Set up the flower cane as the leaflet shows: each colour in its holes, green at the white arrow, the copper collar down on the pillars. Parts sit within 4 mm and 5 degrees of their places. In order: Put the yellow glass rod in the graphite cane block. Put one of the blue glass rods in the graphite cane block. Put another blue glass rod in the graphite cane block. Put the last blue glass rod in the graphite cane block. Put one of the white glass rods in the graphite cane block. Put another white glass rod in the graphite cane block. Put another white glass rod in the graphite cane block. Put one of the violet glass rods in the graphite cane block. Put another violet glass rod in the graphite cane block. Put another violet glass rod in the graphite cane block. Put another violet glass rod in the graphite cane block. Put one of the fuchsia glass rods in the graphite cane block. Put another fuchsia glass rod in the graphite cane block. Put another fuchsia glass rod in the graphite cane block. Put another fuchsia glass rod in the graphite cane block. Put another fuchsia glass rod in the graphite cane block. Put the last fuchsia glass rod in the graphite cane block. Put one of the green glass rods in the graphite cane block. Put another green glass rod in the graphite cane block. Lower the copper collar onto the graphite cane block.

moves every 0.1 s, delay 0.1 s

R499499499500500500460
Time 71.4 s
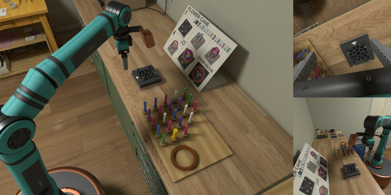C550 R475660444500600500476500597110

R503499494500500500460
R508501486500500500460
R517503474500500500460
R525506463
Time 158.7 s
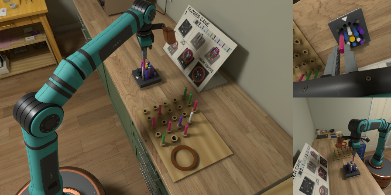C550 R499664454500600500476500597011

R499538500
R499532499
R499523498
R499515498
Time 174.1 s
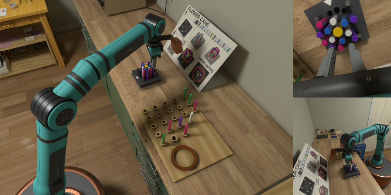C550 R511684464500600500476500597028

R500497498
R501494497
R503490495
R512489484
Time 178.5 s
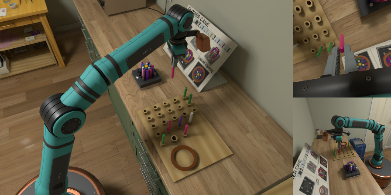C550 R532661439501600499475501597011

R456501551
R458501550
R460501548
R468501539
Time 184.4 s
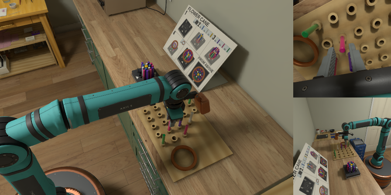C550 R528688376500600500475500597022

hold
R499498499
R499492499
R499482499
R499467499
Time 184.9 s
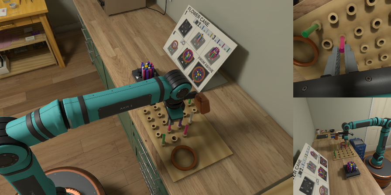C550 R528687376500600500475500597011

R499455500
R498445506
R495444515
R490454530
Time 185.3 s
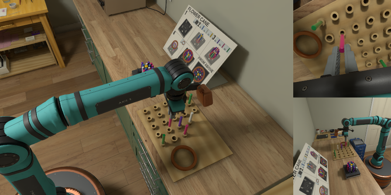C550 R528673377500600500476500597011

R486468544
R483484556
R482494560
R481499561501500500500
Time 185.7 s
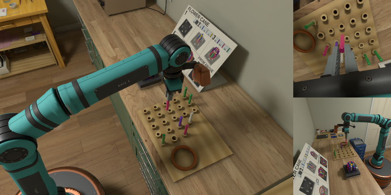C550 R524660390500600499476501597011

R481500561
R481501561
R482501561
R482502560
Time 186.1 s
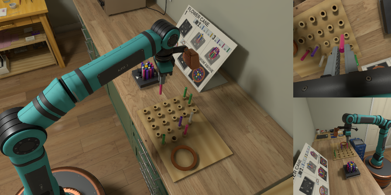C550 R517660413500600499475501597011

R482501561
R481501560
R481500560
R482501560
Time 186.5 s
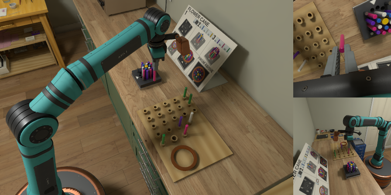C550 R511661435501600500475501597011

R482501560
R483501558
R483501555
R486500544
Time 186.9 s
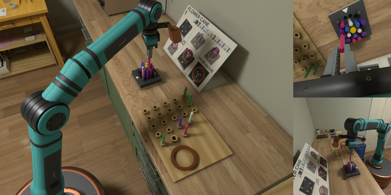C550 R505662457500600500476501597011

R489500532
R494499516
hold
hold
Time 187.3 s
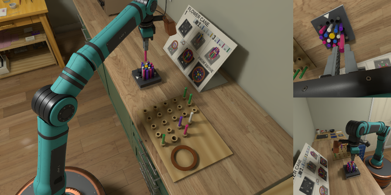C550 R501662470500600500476500597011

hold
hold
R499509499
R499521498
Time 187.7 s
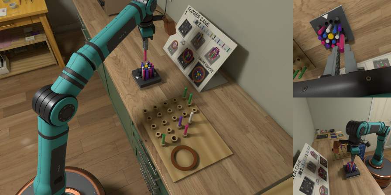C550 R501662471500600500476500597011

R499534498
R500538498
R499532498
R499523499
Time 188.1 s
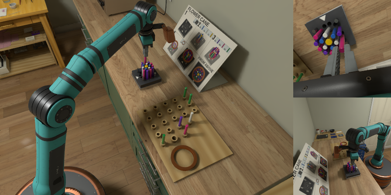C550 R501673471500600500476500597011

R499514499
R499512499
R499512498
R499511498
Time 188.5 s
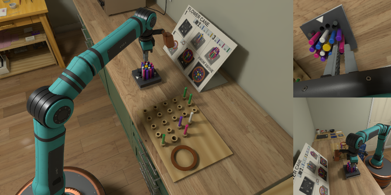C550 R501681471500600500476500597011

R500508499
hold
hold
hold
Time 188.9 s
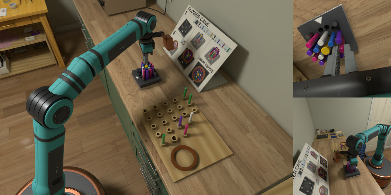C550 R501684471500600500476500597011

R499498499500500500517
hold
hold
hold
R499498498
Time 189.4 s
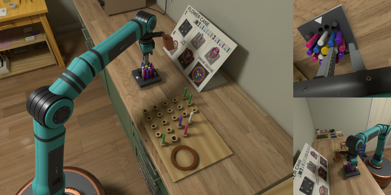C550 R501684471500600500476500597028

R500494497
R502490493
R507489482
R513490468
R519493454
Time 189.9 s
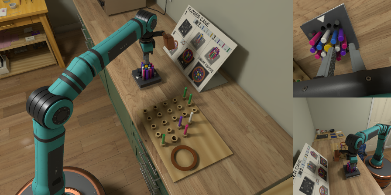C550 R502682469500600500475500597028

R523495446
R524498442
R525498441
R525498441
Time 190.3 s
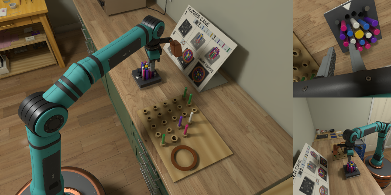C550 R510681451500600500476500597028

R525498441
R525499441
R525499441
R525499441
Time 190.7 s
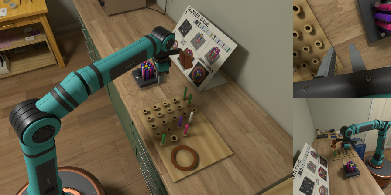C550 R519680430500600500476500597028

R525499442
R524498441
R524498441
R525498441
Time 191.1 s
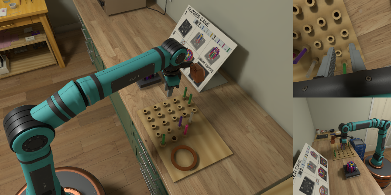C550 R528681410500600500476500597028

R525499442
R525500442
R524502443
R521506448
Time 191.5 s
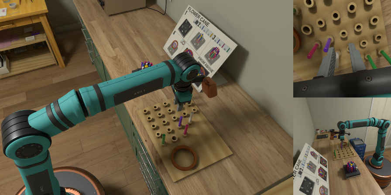C550 R536681391500600500476499597028

R518510457
R511515472
R506517485
R501512494
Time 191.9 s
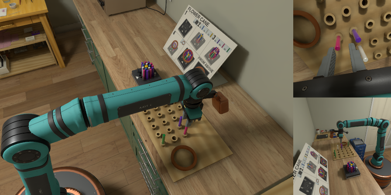C550 R545684373500600500476499597028

R500505498
hold
hold
hold
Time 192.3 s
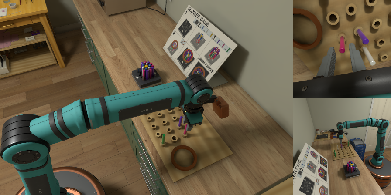C550 R545688371500600500476500597028

R499499499500500500472
hold
hold
hold
